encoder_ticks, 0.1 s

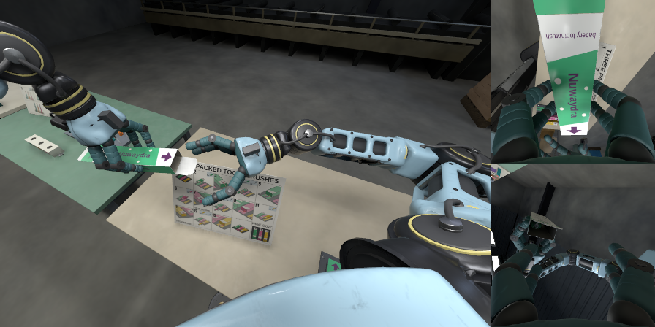R joints 51 70 -56 138 -46 30 10, 346 -13 1289, 5 98 -18, -91 -3 -41, 101, tips 19 -59 131, 19 59 131, -19 59 131, -19 -58 131. L joints 107 45 -87 101 -68 92 31, 454 123 1278, -1 -21 -98, 88 -46 9, 46, tips 19 30 130, 19 -32 131, -19 -31 131, -19 31 131. Torso joints 870. Base. Head -20 50. Camera 126 -27 1565, 60 -22 -77, -34 -94 0
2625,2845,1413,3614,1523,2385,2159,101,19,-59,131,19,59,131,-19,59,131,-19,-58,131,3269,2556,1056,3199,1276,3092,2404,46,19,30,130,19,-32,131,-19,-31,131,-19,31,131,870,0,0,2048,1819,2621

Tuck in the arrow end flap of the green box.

2626,2796,1420,3595,1483,2431,2055,101,19,-59,131,19,59,131,-19,59,131,-19,-59,131,3258,2560,1072,3188,1279,3098,2296,31,19,21,129,19,-19,129,-19,-16,127,-19,18,128,870,0,0,2048,1821,2620
